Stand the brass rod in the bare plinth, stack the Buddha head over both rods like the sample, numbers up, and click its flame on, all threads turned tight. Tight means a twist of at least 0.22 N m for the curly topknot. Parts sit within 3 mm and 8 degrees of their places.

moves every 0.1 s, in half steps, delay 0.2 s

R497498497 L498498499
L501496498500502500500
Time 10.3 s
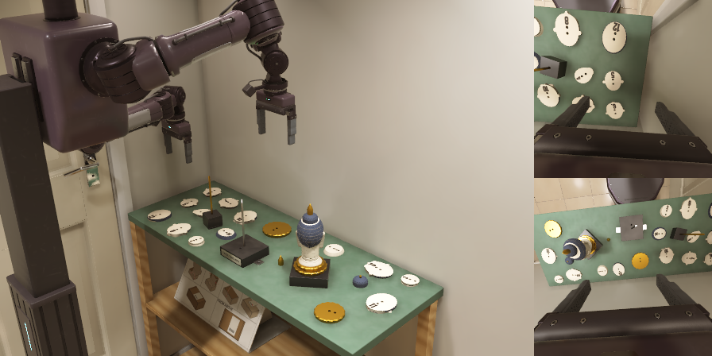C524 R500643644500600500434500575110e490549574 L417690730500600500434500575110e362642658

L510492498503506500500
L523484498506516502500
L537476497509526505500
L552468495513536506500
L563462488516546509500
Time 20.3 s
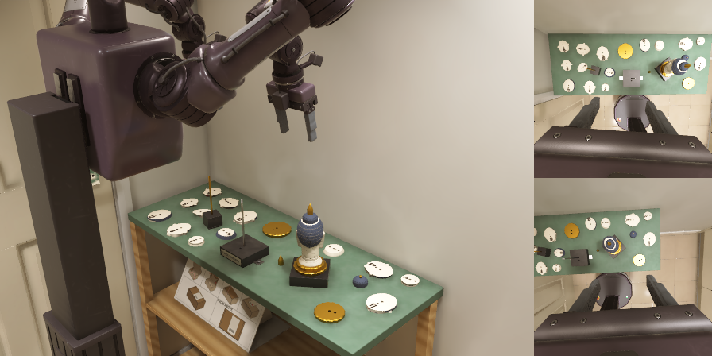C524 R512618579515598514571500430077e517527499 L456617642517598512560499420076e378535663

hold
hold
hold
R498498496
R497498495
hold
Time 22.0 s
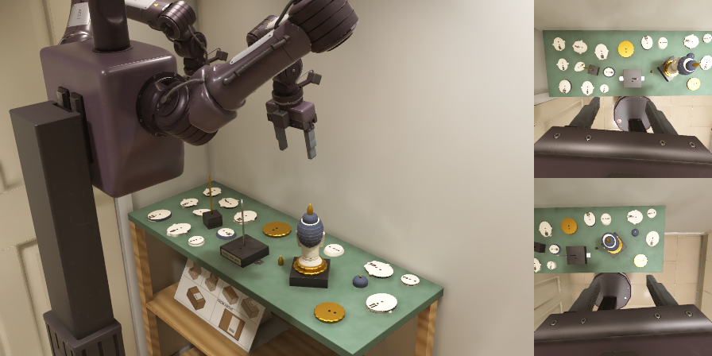C524 R512630578514598515572500431077e518538499 L456630643517598512560499420076e378545663

R497536497e500538503 L497534497e504538501
R498536499e500538503 L498534499e506538500
R498538499e500540503 L498538499e506540500
R498538499e500542503 L498540499e506540500
R498538499e500540503 L498538499e503540500
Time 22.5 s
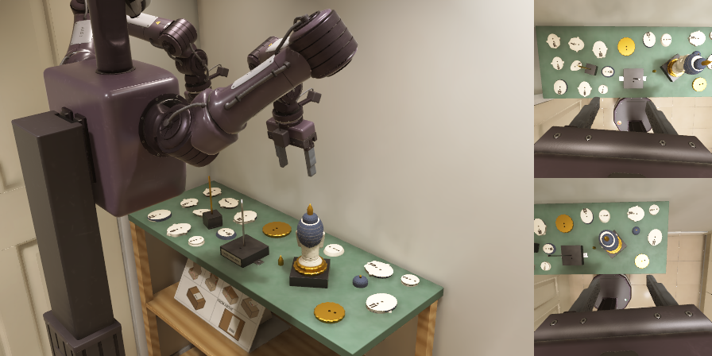C524 R512640578514598515572500431077e518548499 L456641643517598512560499420076e378556663

R498538499e500540503 L498536499e503540500
R497538497e500540503 L497536497e503540500
R497538497e502540501 L497538497e504540501
R498536499e502540501 L497538497e504540501
R500530497e499538502 L498532499e504536498
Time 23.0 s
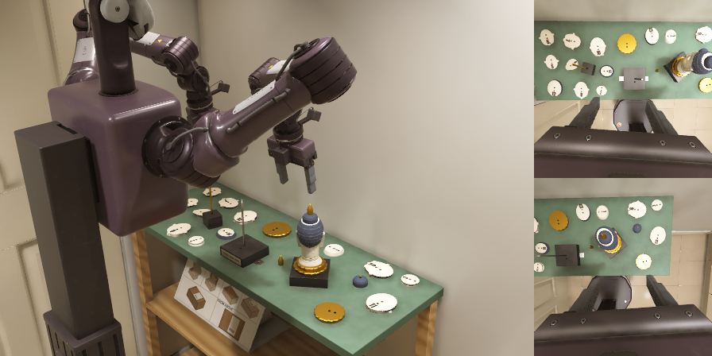C524 R512651578514598515572500431077e518559499 L456651643517598512560499420076e378567663

R498520499e496530499 L498518499e503528497
L498506499
hold
hold
hold
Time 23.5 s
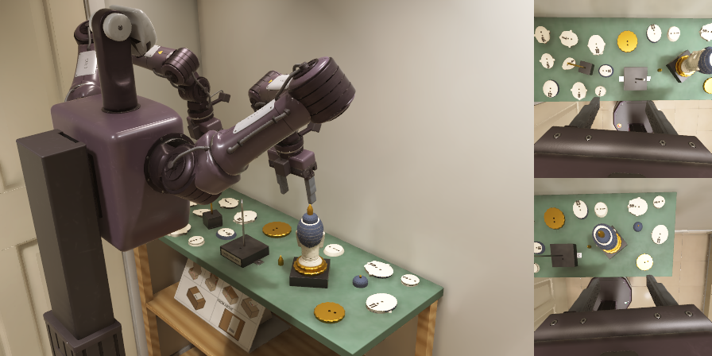C524 R512657578514598515572500431077e517568498 L456657643517598512560499420076e378575663

hold
R504514495503488497500e514522491 L483506501502504501495
R509530492507474495503e524546476 L468514512503508500480
R513548488510460495500e530568457 L471524546501508498500
R517558486512450492504e530592441 L479534582501510498463
R520564486515444492500e521612431 L483542607503510497500
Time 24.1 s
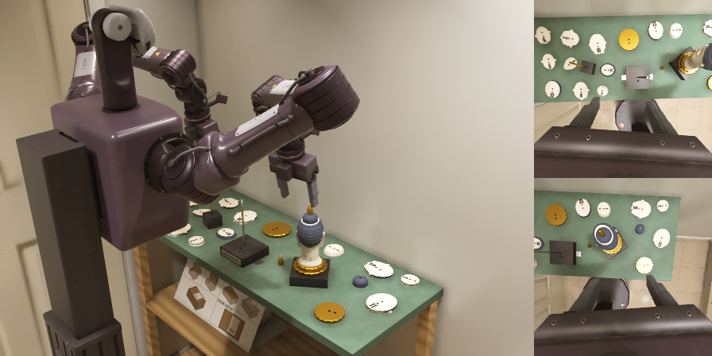C524 R513661578514597518579500438077e520572496 L453659644518598513557500418076e374577664

R520566486515442495506e505610425 L482544615503510497466
R520566483515444495500e488594426 L481546613503512497500
R519566482517442496500e477578435 L483546607503512497493e476544506
R516566482517442499500 L484548582501508498500e488542508
R516566482517442502503 L488550553501506498500e498542509
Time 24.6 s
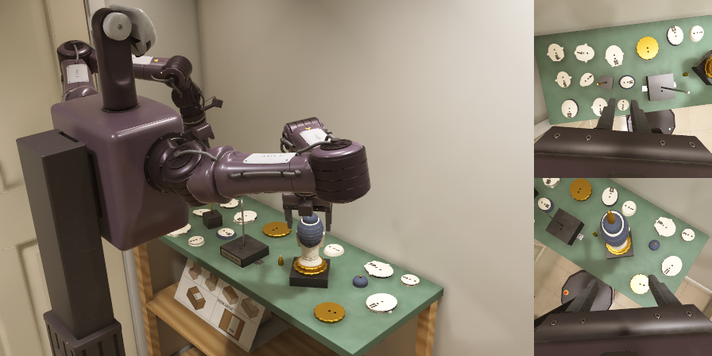C524 R519678574505593536599500485083e523599477 L449670672521597511549500413024e361590666

R516564482516442503500e495526490 L495546527
R516564479516442503500e505520507 L499538510
R516566479516442506500e519514524 L499520502
R514564478515442507503e529504546
R513564476513442509500
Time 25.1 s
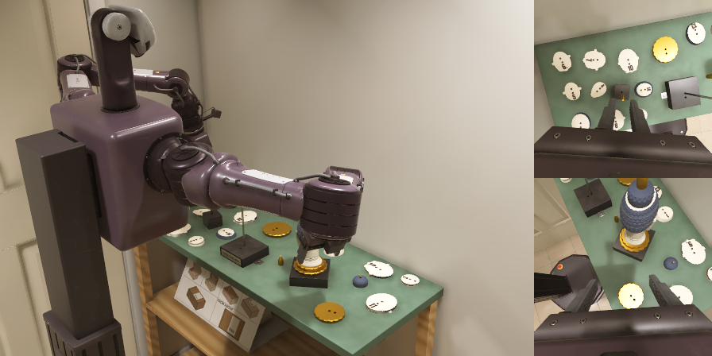C524 R523697570480586546592500539086e519610469 L446683686523597511544500410022e359599667

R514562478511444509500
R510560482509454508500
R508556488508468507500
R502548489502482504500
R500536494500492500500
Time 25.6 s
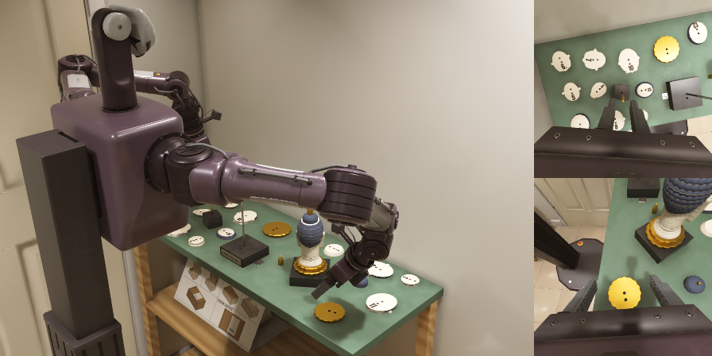C524 R528715564450578538560500580089e528612486 L446684686523597511544500410022e359599667

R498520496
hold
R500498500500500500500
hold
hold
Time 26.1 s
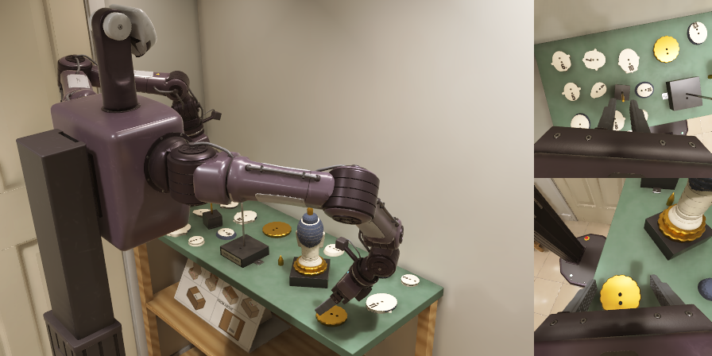C524 R528723563446577534553500585089e530615493 L446684686523597511544500410022e359599667

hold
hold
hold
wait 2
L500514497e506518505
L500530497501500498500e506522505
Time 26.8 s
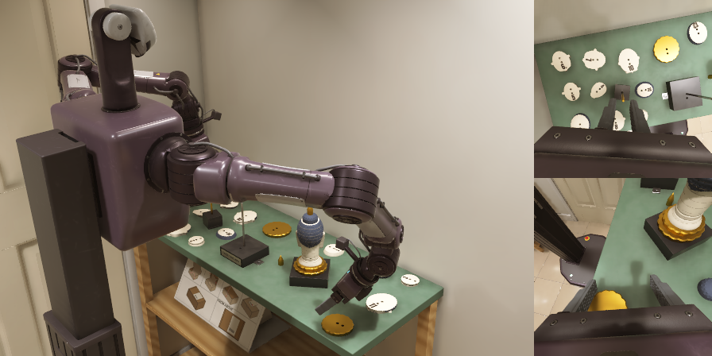C524 R528723563445577534553500585089e530615493 L446684686523597511544500410022e359599667

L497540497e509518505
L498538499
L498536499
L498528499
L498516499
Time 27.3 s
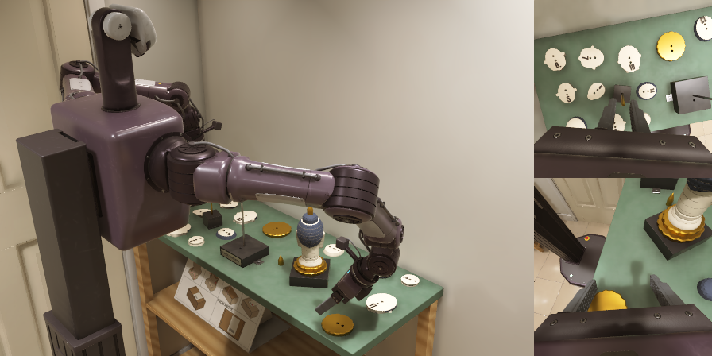C524 R528723563446577534553500585089e531615493 L446693685523597511544500410022e360603668

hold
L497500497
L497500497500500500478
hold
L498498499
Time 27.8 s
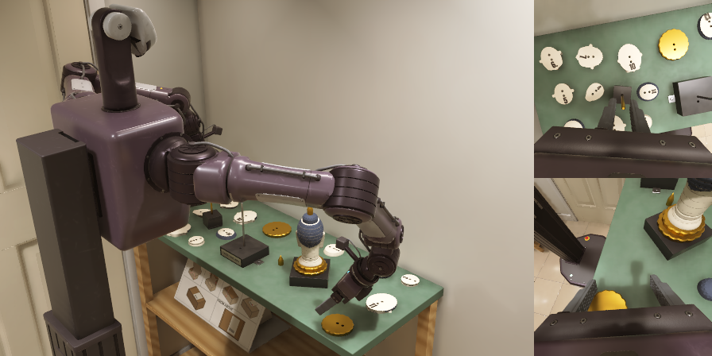C524 R528723563445577534553500585089e531615493 L446696685523597512544500410022e360604669

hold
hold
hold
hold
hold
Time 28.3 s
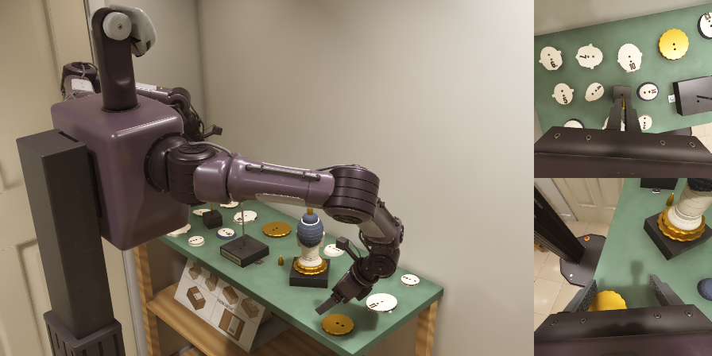C524 R528723563445577534553500585089e531615493 L446696685523597511544500410005e360604669

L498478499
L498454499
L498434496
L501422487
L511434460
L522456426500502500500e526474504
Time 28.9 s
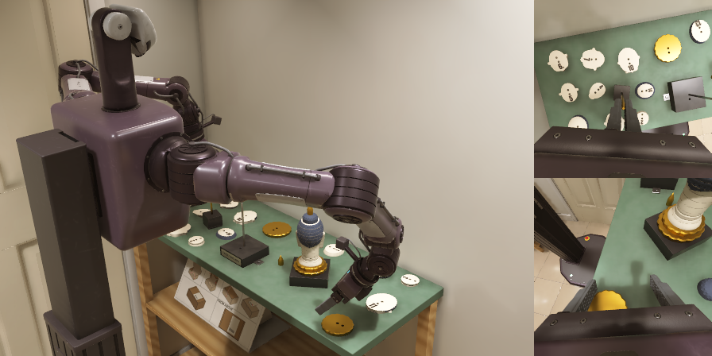C524 R528723563445577534553500585089e531615493 L446685685523597511544500410005e358603668

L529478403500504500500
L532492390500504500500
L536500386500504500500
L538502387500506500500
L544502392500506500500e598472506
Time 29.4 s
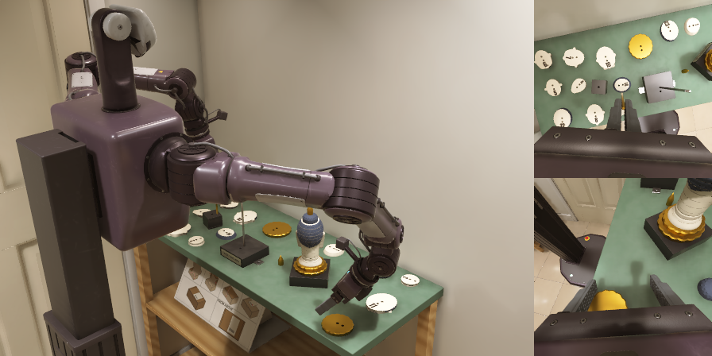C524 R528723563445577534553500585089e531615493 L454677662524597512542501409005e365597669

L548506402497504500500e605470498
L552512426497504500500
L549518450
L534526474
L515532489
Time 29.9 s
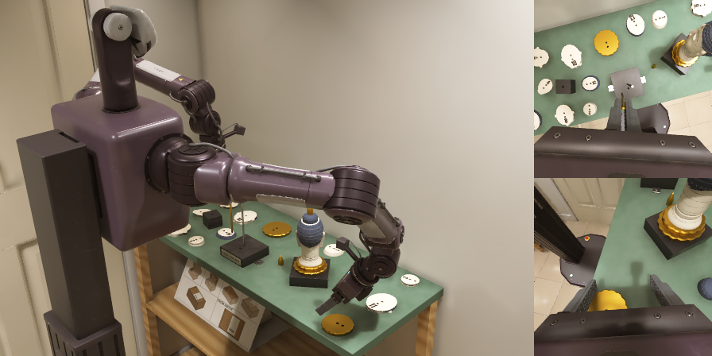C524 R528723563445577534553500585089e530615493 L467680637523597510538500408005e390591670

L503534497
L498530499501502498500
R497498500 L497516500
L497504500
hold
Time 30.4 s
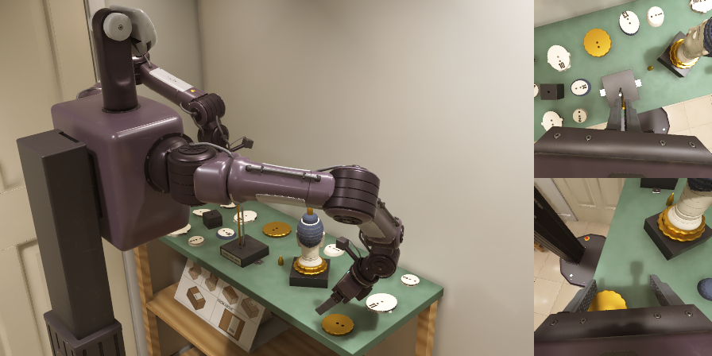C524 R528723563445577534553500585089e530615493 L471688634524597510537500407005e400594669

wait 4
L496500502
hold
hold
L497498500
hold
